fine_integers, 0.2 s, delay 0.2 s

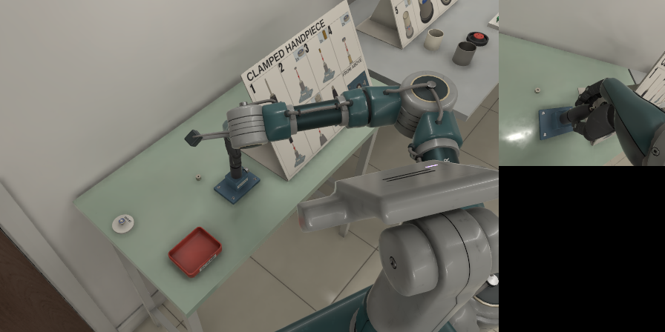R 580 -31 115, 0 0 -100, 97 -24 0, 21, tips 15 29 124, 24 65 125, 6 65 125, -10 40 64, -21 39 57. Base. Camera -31 193 864, 59 -25 -77, -42 -91 -3
58037,-3062,11528,-24690,-19401,47,2144,1535,2859,12366,2386,6525,12547,589,6480,12473,-968,4023,6358,-2067,3881,5739,0,0,0

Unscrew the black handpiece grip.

58057,-3078,11803,-17421,-26129,124,502,1623,4037,12085,2270,5712,12345,587,5984,12278,-959,4009,5886,-1967,3881,5439,-4,4,1
